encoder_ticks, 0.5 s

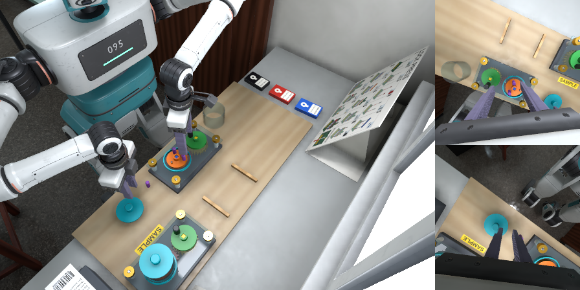R joints 85 52 -88 127 -93 91 42, 353 -193 78, -1 0 -100, -54 84 0, 26. L joints 119 13 -111 105 -65 71 117, 380 12 145, 0 0 -100, 58 -81 0, 71. Torso joints 307. Base. Camera 820 -324 909, -38 42 -82, 73 68 0
3021,2644,1047,3491,991,3081,2525,26,3403,2198,780,3238,1312,2852,3384,71,307,0,0,2048

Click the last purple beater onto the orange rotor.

3002,2519,1030,3466,958,3071,2344,26,3476,2441,709,3469,1267,2843,3405,97,307,0,0,2048
